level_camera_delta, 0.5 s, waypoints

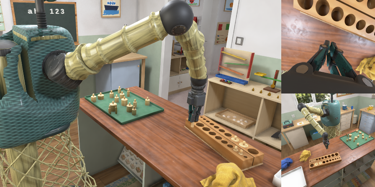R 311 574 1143, -1 100 0, 48 0 -88, 5. Base. Camera 727, 1 36 93, 100 -3 0

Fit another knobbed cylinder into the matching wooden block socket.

R640501364500504500495 B500500500
